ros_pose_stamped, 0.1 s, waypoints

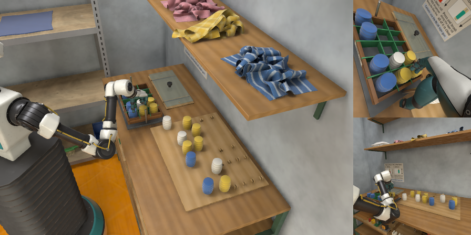R 502 -382 125, 1 -2 -100, 99 -12 2, 77, tips 15 1 125, 23 93 126, 6 93 125, -10 41 65, -22 39 59. Base. Camera -551 -1086 1116, 69 31 -65, 41 -91 0
pose: {position: {x: 0.5020, y: -0.3817, z: 0.1254}, orientation: {x: 0.749, y: 0.662, z: -0.002, w: 0.014}}
gripper: {position: 0.0768}
thumb: {thumb_x: 0.0154, thumb_y: 0.0008, thumb_z: 0.1246}
index: {index_x: 0.0234, index_y: 0.0925, index_z: 0.1257}
middle: {middle_x: 0.0063, middle_y: 0.0928, middle_z: 0.1252}
ring: {ring_x: -0.0099, ring_y: 0.0411, ring_z: 0.0646}
little: {little_x: -0.0217, little_y: 0.0395, little_z: 0.0592}
base: {forward: 0.0000, left: 0.0000, turn_left: 0.000}

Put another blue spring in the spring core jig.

pose: {position: {x: 0.4985, y: -0.4258, z: 0.1294}, orientation: {x: 0.804, y: 0.595, z: -0.003, w: 0.012}}
thumb: {thumb_x: 0.0154, thumb_y: 0.0010, thumb_z: 0.1246}
index: {index_x: 0.0242, index_y: 0.0931, index_z: 0.1254}
middle: {middle_x: 0.0062, middle_y: 0.0928, middle_z: 0.1251}
ring: {ring_x: -0.0099, ring_y: 0.0401, ring_z: 0.0655}
little: {little_x: -0.0214, little_y: 0.0394, little_z: 0.0591}
base: {forward: 0.0002, left: -0.0005, turn_left: 0.000}
